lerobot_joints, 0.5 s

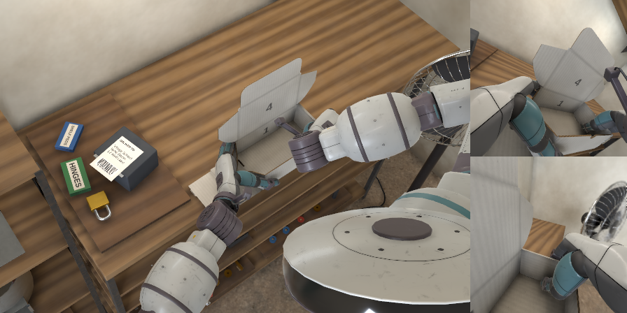R joints 74 75 -99 123 20 -100 161, 505 -522 890, 37 -22 -90, -7 -97 22, 8, tips 23 39 152, 31 68 155, 7 66 155. L joints 46 16 -73 100 -1 -28 112, 535 -327 899, -8 -91 -41, -99 10 -4, 119, tips 19 17 149, 30 -141 145, 6 -133 153. Torso joints 539. Base. Camera 26 310 2158, 37 -40 -84, -68 -74 5
{"right_j1.pos": 73.7, "right_j2.pos": 74.6, "right_j3.pos": -98.7, "right_j4.pos": 122.7, "right_j5.pos": 20.1, "right_j6.pos": -100.3, "right_j7.pos": 160.8, "right_grip.pos": 7, "right_thumb_x.pos": 23.4, "right_thumb_y.pos": 38.7, "right_thumb_z.pos": 151.6, "right_index_x.pos": 30.9, "right_index_y.pos": 68.4, "right_index_z.pos": 155.1, "right_middle_x.pos": 7.1, "right_middle_y.pos": 66.3, "right_middle_z.pos": 154.5, "left_j1.pos": 46.1, "left_j2.pos": 16.1, "left_j3.pos": -73.1, "left_j4.pos": 100.1, "left_j5.pos": -1.1, "left_j6.pos": -27.8, "left_j7.pos": 112.1, "left_grip.pos": 100, "left_thumb_x.pos": 19.4, "left_thumb_y.pos": 16.6, "left_thumb_z.pos": 148.5, "left_index_x.pos": 30.3, "left_index_y.pos": -141.1, "left_index_z.pos": 145.3, "left_middle_x.pos": 6.3, "left_middle_y.pos": -133.0, "left_middle_z.pos": 153.1, "t1.pos": 539.2, "forward.pos": 0.0, "left.pos": 0.0, "turn_left.pos": 0.0}

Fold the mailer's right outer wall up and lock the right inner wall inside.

{"right_j1.pos": 73.7, "right_j2.pos": 74.5, "right_j3.pos": -98.7, "right_j4.pos": 122.7, "right_j5.pos": 20.1, "right_j6.pos": -100.4, "right_j7.pos": 160.8, "right_grip.pos": 38, "right_thumb_x.pos": 20.7, "right_thumb_y.pos": 20.5, "right_thumb_z.pos": 153.6, "right_index_x.pos": 29.9, "right_index_y.pos": 87.5, "right_index_z.pos": 154.1, "right_middle_x.pos": 6.0, "right_middle_y.pos": 85.2, "right_middle_z.pos": 154.8, "left_j1.pos": 46.3, "left_j2.pos": 16.0, "left_j3.pos": -73.3, "left_j4.pos": 100.0, "left_j5.pos": -1.0, "left_j6.pos": -27.9, "left_j7.pos": 112.0, "left_grip.pos": 99, "left_thumb_x.pos": 18.8, "left_thumb_y.pos": 14.4, "left_thumb_z.pos": 149.1, "left_index_x.pos": 31.1, "left_index_y.pos": -137.3, "left_index_z.pos": 147.1, "left_middle_x.pos": 6.1, "left_middle_y.pos": -128.0, "left_middle_z.pos": 154.0, "t1.pos": 539.0, "forward.pos": 0.0, "left.pos": 0.0, "turn_left.pos": 0.0}
